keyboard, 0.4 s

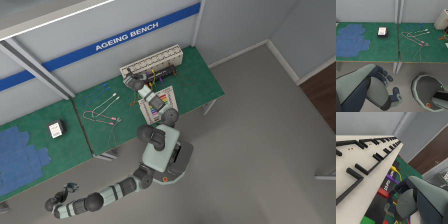R -187 1598 813, -5 98 19, 95 -1 30, 0, tips 12 31 90, 16 44 92, 5 38 53, -8 36 47. L -551 1377 -77, 70 70 16, 67 -56 -48, 9, tips 14 -24 90, 14 -55 92, 5 -36 62, -9 -34 55. Base. Camera 2523, 2 95 30, 100 -2 0

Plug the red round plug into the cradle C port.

R> a5 r1 w9 thumb 1 4 -2 index 1 -4 -3 ring 0 0 -1 L> s1 x1
